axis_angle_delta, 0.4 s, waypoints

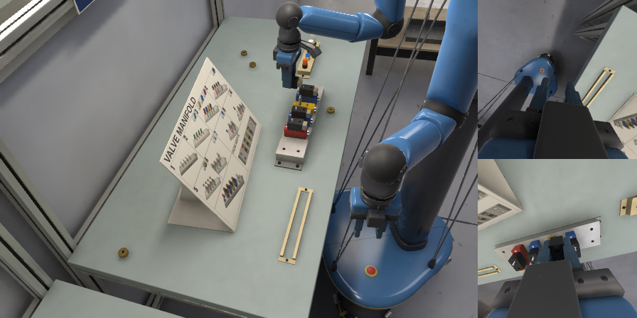R 341 -186 137, 0 -1 -100, -51 -86 1, 26. L 284 393 140, 0 0 -100, 97 -26 0, 36. Base. Camera 564 875 953, -2 -68 -73, -99 12 -9

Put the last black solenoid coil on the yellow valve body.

right position: -2.9 4.1 -0.8; rotation: 0.08 0.07 0.99 5.3; gripper: 0.0
left position: 0.0 0.0 -0.1
base: 0.0 0.0 0.1
